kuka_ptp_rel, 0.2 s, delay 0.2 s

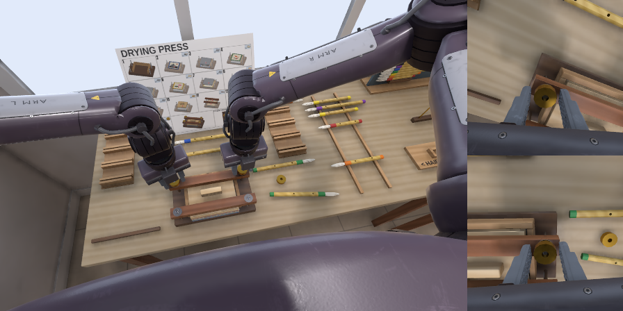R joints 100 26 -122 108 -61 0 -14, 414 -100 878, 0 0 -100, 7 -100 0, 37. L joints 91 29 -112 106 -69 -5 3, 415 96 879, 0 0 -100, 28 -96 0, 37. Torso joints 765. Base. Head -12 59. Camera 123 -14 1460, 50 -10 -86, -20 -98 0

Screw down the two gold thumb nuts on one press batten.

R: PTP_REL {A1 2.37, A2 -1.99, A3 -3.71, A4 0.38, A5 3.58, A6 1.06, A7 -23.43}
L: PTP_REL {A1 0.39, A2 -0.29, A3 -1.07, A4 -0.15, A5 0.94, A6 0.18, A7 24.54}
SET_torso({t1 3.0})
